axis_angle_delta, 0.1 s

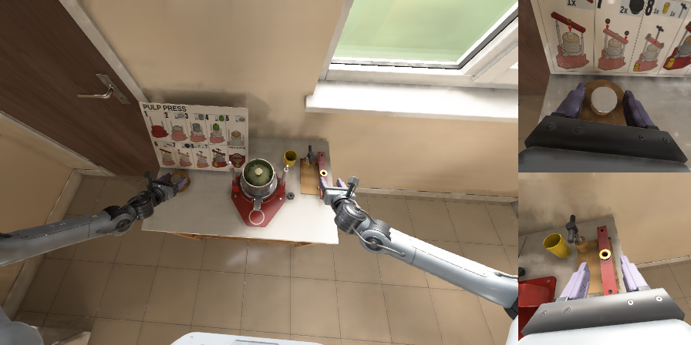R 504 -260 113, 80 0 -60, 0 -100 0, 56. L 504 395 37, 78 -14 -61, -18 -98 0, 68. Base. Head 4 66. Camera 219 4 801, 41 3 -91, 7 -100 0

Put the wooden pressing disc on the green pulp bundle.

right position: 0.0 0.0 0.0
left position: 0.0 0.0 0.0; gripper: 2.8
base: 0.0 0.0 0.0
